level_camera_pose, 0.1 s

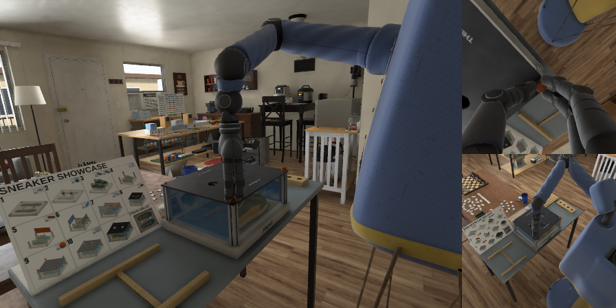R -9 279 682, 0 100 -8, 14 -8 -99, 6, tips 0 -14 175, 15 12 177, -15 16 178. Base. Camera 476, -1 23 97, 100 4 0
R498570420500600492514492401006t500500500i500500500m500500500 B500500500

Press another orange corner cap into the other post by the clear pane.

R498570421500600492514492401000
